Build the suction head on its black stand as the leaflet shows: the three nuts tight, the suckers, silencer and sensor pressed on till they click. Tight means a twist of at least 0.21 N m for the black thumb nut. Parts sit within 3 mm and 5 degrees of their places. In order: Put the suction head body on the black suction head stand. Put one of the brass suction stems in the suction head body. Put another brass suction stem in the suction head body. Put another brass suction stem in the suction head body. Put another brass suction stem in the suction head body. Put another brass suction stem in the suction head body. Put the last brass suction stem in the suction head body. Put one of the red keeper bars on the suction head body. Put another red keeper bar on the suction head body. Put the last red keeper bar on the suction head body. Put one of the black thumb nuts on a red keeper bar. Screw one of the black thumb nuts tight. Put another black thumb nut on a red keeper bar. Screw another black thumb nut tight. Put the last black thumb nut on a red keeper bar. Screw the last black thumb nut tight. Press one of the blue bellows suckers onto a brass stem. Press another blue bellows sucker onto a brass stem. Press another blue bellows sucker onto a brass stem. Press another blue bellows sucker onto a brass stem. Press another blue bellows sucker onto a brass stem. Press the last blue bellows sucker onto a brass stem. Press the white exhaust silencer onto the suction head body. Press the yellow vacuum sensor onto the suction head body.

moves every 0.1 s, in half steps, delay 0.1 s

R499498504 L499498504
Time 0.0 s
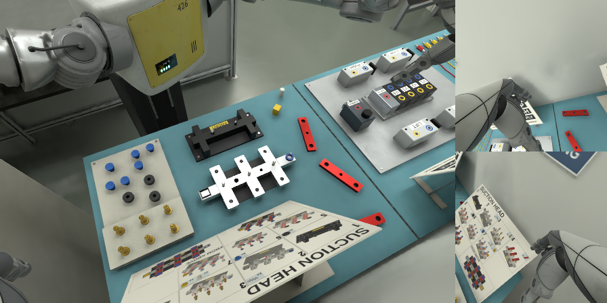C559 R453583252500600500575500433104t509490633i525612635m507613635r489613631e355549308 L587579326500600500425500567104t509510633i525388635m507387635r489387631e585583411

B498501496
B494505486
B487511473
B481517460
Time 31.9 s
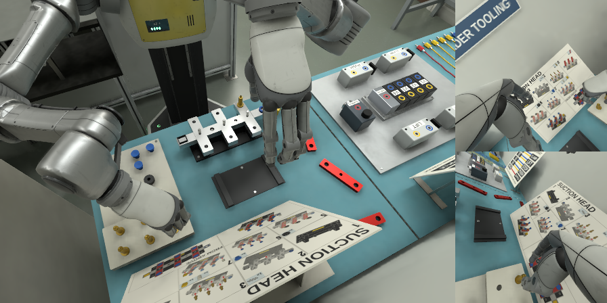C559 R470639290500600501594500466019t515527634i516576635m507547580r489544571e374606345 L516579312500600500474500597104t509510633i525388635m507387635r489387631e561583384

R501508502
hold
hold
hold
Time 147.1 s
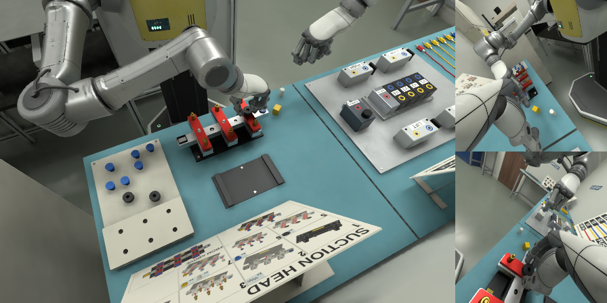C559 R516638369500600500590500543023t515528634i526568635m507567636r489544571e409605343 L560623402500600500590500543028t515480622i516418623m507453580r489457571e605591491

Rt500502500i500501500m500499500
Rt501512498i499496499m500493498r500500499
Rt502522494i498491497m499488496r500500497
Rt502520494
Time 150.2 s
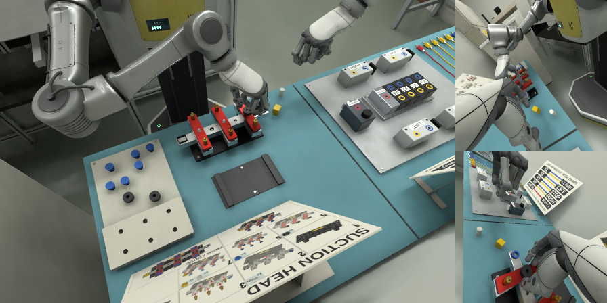C559 R515631369500600500591500459041t514522634i526578635m507580636r488546565e413605343 L560623402500600500590500543028t515480622i516418623m507453580r489457571e605591491

R470442453500484500500r501499505
R454468428500476500500r501498504
R446496414500472500500
R444514411500470500500r500499502
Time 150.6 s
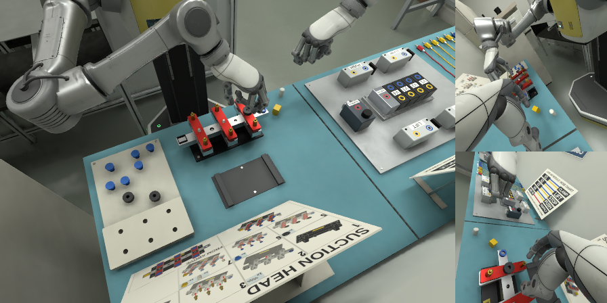C559 R507624355500600500597500474047t513519634i526582635m507583636r490544570e400600341 L560623402500600500590500543028t515480622i516418623m507453580r489457571e605591491

R443524413500470500500
R440528416500472500500
R433528421500472500500
R426528427500470500500
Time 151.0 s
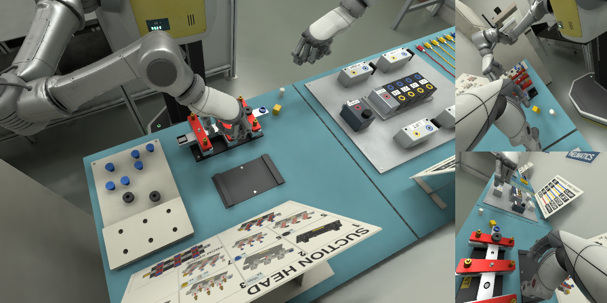C559 R497629339500600500600500493047t513519634i526582635m507583636r489544572e385603343 L560623402500600500590500543028t515480622i516418623m507453580r489457571e605591491

R420526433500468500500
R416526439500470500500
R411526444500470500500
R409526451500470500500
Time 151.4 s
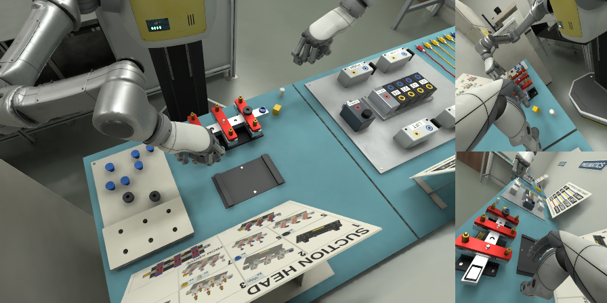C559 R477636323501600500598499519047t513519634i526582635m507583636r489544572e372605346 L560623402500600500590500543028t515480622i516418623m507453580r489457571e605591491

R410528453501470502500
R410532455499472503500
R425534463499476503500
R441534473501482502500
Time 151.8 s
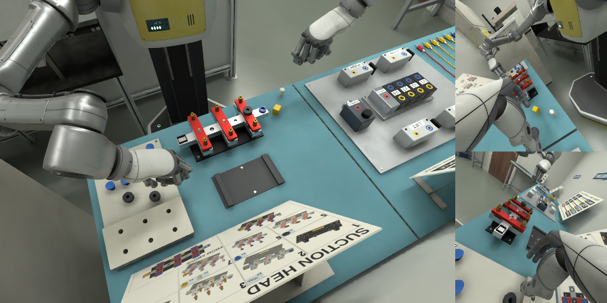C559 R459643314501600500592499539047t513519634i526582635m507583636r489544572e365607348 L560623402500600500590500543028t515480622i516418623m507453580r489457571e605591491

R466528486501490502500
R486520496
R498510501
hold
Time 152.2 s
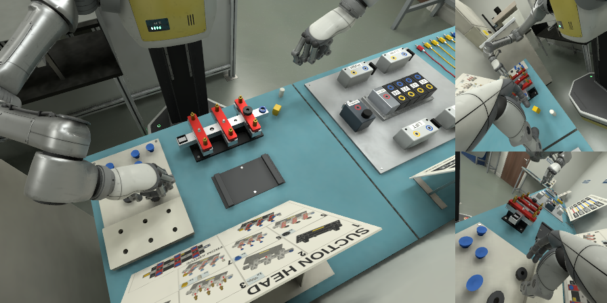C559 R455648311500600500590500543047t513519634i526582635m507583636r489544572e364609349 L560623401500600500590500543028t515480622i516418623m507453580r489457571e605591491

R499500503
hold
hold
hold
R496510501t501503500i500497500m500496499
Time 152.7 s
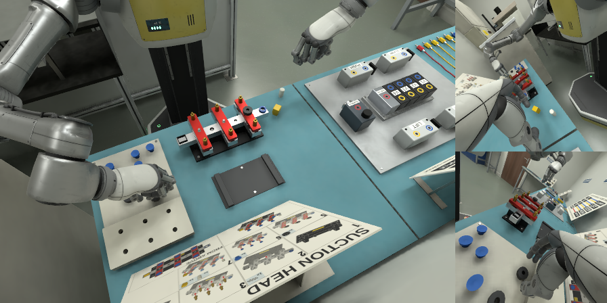C559 R455648311500600500590500543047t513519634i526582635m507583636r489544572e364609349 L560623402500600500590500543028t515480622i516418623m507453580r489457571e605591491

R494522502t501507500i500494500m500493499
R496528501t502510500i500491500m500490500e499510503
R496526501t502511500i500490500m500489500
R496518501t501504500i500496500m500497500
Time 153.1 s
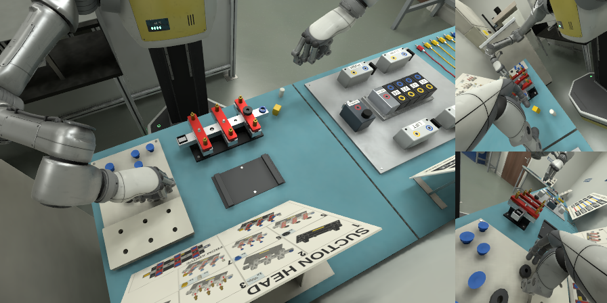C559 R454654311500600500590500543028t515529634i526573635m507572635r489544572e364611350 L560623402500600500590500543028t515480622i516418623m507453580r489457571e605591491

R499510503t500504499i499498500m500498499r500500499
R499504503t501510497i499495499m500496498r500500497
Rt501516495i499492498m499492497
Rt501515496i499492498r500500497
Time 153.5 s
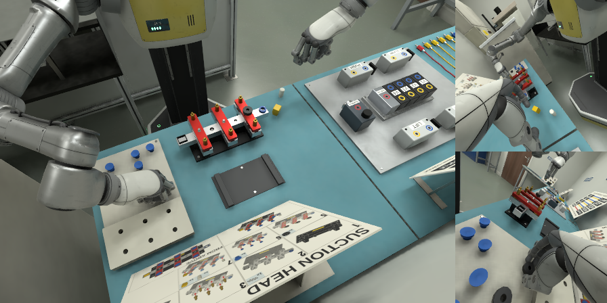C559 R454655311500600500590500543021t516533633i525570635m507570634r489544570e364612350 L560623402500600500590500543028t515480622i516418623m507453580r489457571e605591491

Rt501513496r500500497
Rt500513497m500493498r500500497
Rt500513496r500500497
R498496501t500513496r500500497
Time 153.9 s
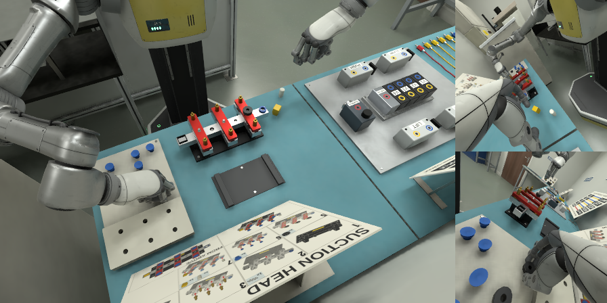C559 R454655311500600500590500543020t516533633i525570635m506569635r490544566e364612350 L560623402500600500590500543028t515480622i516418623m507453580r489457571e605591491

R499486503t500514496r500501497
R499474504t500513496r500501497
R499456509500498500500t500513496
R503440516500494500500t500513496r500501498
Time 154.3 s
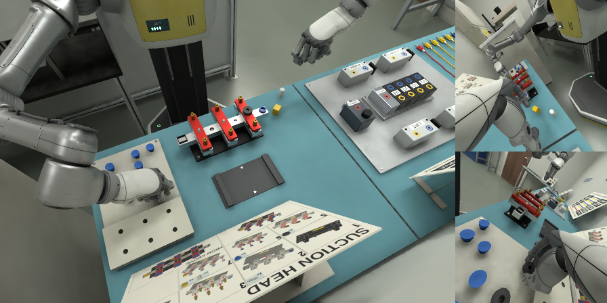C559 R454650312500600500590500543020t516533633i525570635m506569635r489545562e363610349 L560623401500600500590500543028t515480622i516418623m507453580r489457571e605591491

R512432538500486500500t500513496
R521434560500478500500t500513496r499501499
R529452579500472500500t500513496r499501499
R535470590500470500500t500513496e522490491
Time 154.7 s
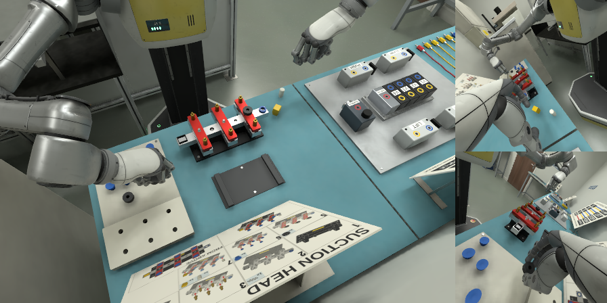C559 R458638321500600499584500553020t516533633i525570635m506569635r489546561e365605348 L560623402500600500590500543028t515480622i516418623m507453580r489457571e605591491

R541480590502468499500t500513496e534492487
R549484587502464499500t500513496
R558488582502464499500t500513496
R566486576502464499500t500513496
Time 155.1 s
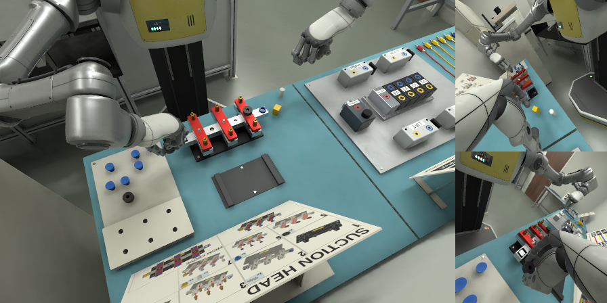C559 R468634340500600499568501573020t516533633i525570635m506569635r488546560e375604345 L560623402500600500590500543028t515480622i516418623m507453580r489457571e605591491

R574486567502466499500t499513496
R579486559500466500500t499513496
R582488554500466500500t499513496
R580490548502468499500t499513496
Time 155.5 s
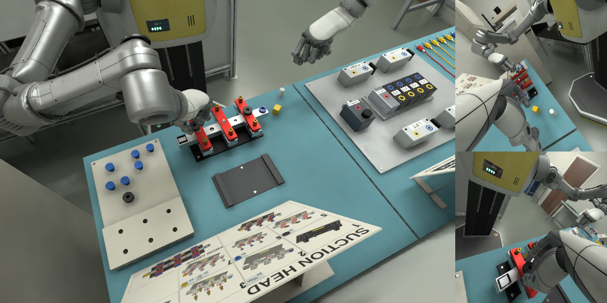C559 R485632354500600500547500588020t516533633i525570635m506569635r488546560e396603342 L560623402500600500590500543028t515480622i516418623m507453580r489457571e605591491

R569498539500474500500t499513496
R553508529499480498500t499513496
R529512518499490498500t499513496
R509512508499496498500t499513496
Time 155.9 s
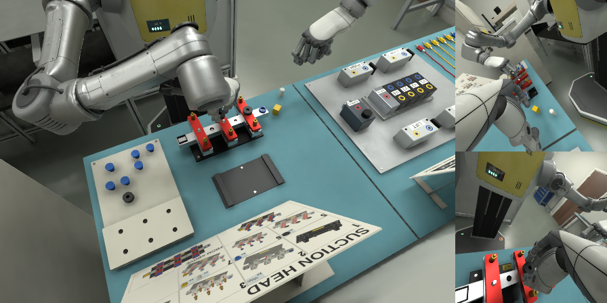C559 R499633361500600500531500595020t516533633i525570635m506569635r488546560e411603343 L560623402500600500590500543028t515480622i516418623m507453580r489457571e605591491

R499508503t499513496
Rt499513496
Rt499513496
Rt499513496
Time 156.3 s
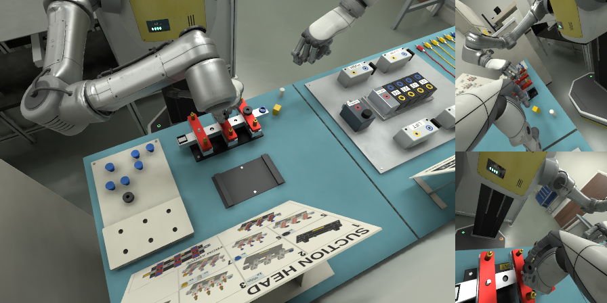C559 R499634361500600500530500595020t516533633i525570635m506569635r488546560e411604343 L560623402500600500590500543028t515480622i516418623m507453580r489457571e605591491

Rt499513496
Rt499513496
Rt498513496
Rt498513496
Rt498513496
Rt498513496
Rt498513496
Rt498513496
Rt498513496
R496498501t498513496
R494504500t498513496e500498500
R491510499t498513496e496498499
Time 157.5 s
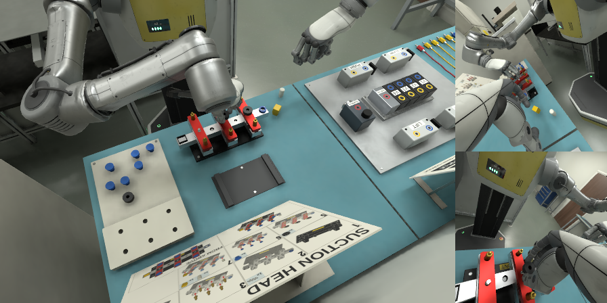C559 R499634361500600500530500595020t516533633i525570635m506569635r488546560e411604343 L560623402500600500590500543028t515480622i516418623m507453580r489457571e605591491

R494510500t498513496m500493497e500502500
R497506503t498513496
R501504504t498513496
R501506504t498513496
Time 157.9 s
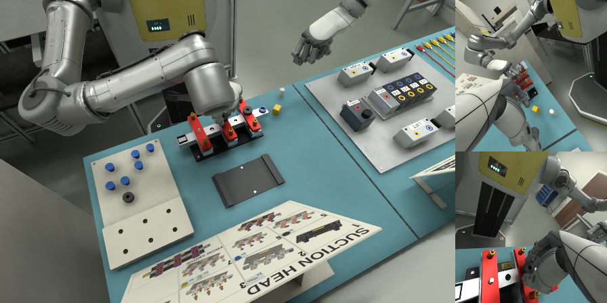C559 R499636361500600500530500595020t516533633i525570635m507569634r488546560e410604343 L560623402500600500590500543028t515480622i516418623m507453580r489457571e605591491

R499506503t497513496
R496504501500500500500t498513496
Rt498514496m500494498
Rt497514496
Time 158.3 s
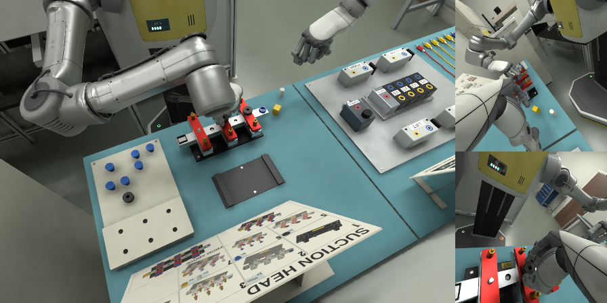C559 R499637361500600500530500595020t516533633i525569635m507569634r488546560e410605343 L560623402500600500590500543028t515480622i516418623m507453580r489457571e605591491

Rt497514496
Rt497514496
R496502501500508500500t497514496
R496502501500546500500t497514496
R496502501500586500500t497514496
R494502502500606500500t497514496
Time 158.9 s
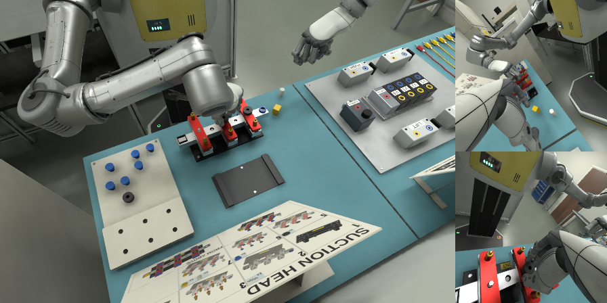C559 R499637361500600500551500586020t516533633i525569635m507569634r488546560e402606342 L560623402500600500590500543028t515480622i516418623m507453580r489457571e605591491

R494500502499604498500t497514496
R497496503501566496500t497513496
R497492503t497513496
R498492501499504498500t497514496
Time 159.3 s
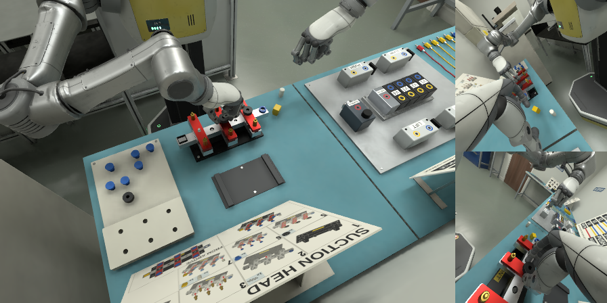C559 R499637361500600500590500544020t516533633i525569635m507569634r488546560e392606342 L560623402500600500590500543028t515480622i516418623m507453580r489457571e605591491

R499494503t497513496
Rt497514496i499493498m500492497
Rt497515496
Rt498511497i499495499m500494498
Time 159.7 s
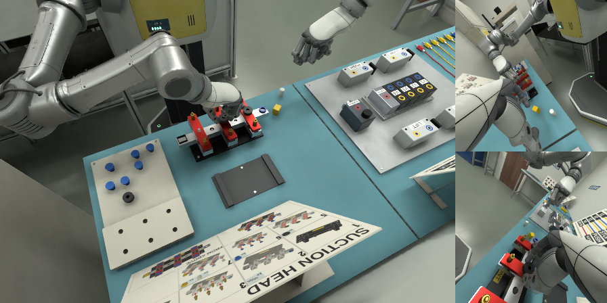C559 R499637361500600500590500543021t516532634i526569635m507569635r488546560e392606342 L560623401500600500590500543028t515480622i516418623m507453580r489457571e605591491

Rt499504499i500498499m500498499
Rt500499500i500501500m499500500
Rm500501500
Ri500501500m500501500
Rt500500499i500501500m500501500
Rt500498500i500503500m500503500
Rt500497500i500503500
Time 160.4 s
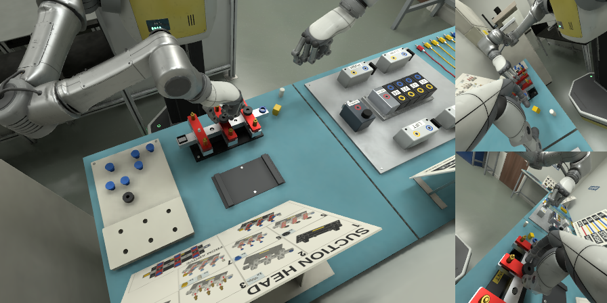C559 R499636361500600500590500543026t515530634i526572635m507572635r488546560e392606342 L560623402500600500590500543028t515480622i516418623m507453580r489457571e605591491

hold
Rt500498500i500502500m500502500r500498504
R497498503t500498500r501497507
R490502516r501497507
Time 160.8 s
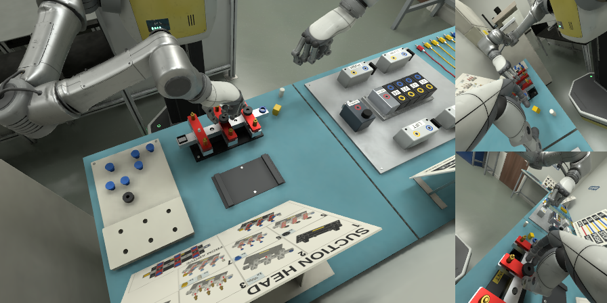C559 R499636362500600500590500543031t515527634i526575635m507575635r489544565e392606342 L560623402500600500590500543028t515480622i516418623m507453580r489457571e605591491

R483504526500502500500i500501500r500499506
R472502517r500500505
R464500499
R479500486
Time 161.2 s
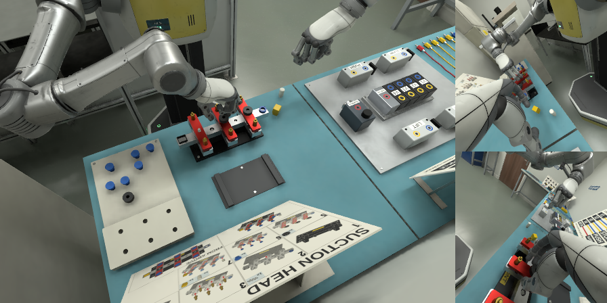C559 R493637364501600500591500543036t515527634i526575635m508582636r489543571e387607343 L560623402500600500590500543028t515480622i516418623m507453580r489457571e605591491

R497500478m499495499
R509500468m498491498
R511502463m498489498
R509502463m498486497
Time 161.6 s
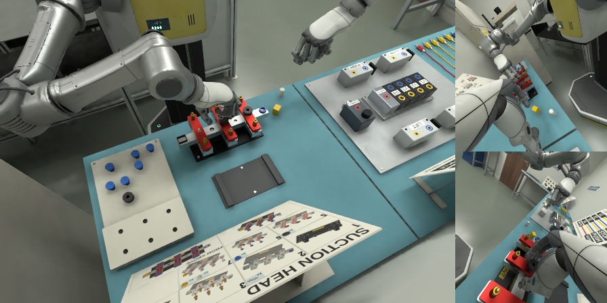C559 R496637360501600500590499543039t515526634i527581636m507582636r489543571e388606343 L560623402500600500590500543028t515480622i516418623m507453580r489457571e605591491

R509500470i498494499m499488497
R532500496i497489499
R552500524i497487499m501503501
R537498537i499494500m501505502
